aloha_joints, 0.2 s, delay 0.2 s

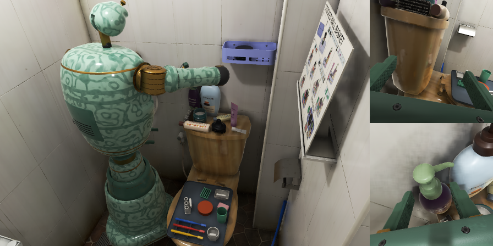R joints 84 33 -102 128 62 -120 -32, 483 -125 509, 76 -11 -64, -15 -99 -1, 58. L joints -13 4 -15 66 142 -70 55, 256 13 237, 46 -89 0, -89 -46 -1, 106. Torso joints 323. Base. Camera -608 -885 1228, 64 49 -60, 56 -83 -7
[-0.229, 0.065, -0.266, 1.160, 2.472, -1.224, 0.953, 0.96, 1.471, 0.574, -1.775, 2.234, 1.088, -2.093, -0.565, 0.53, 0.323, 0.000, 0.000, 0.000]

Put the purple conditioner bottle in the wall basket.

[-0.229, 0.065, -0.266, 1.160, 2.472, -1.224, 0.953, 0.96, 1.456, 0.577, -1.793, 2.150, 0.989, -1.963, -0.654, 0.53, 0.323, 0.000, 0.000, 0.000]
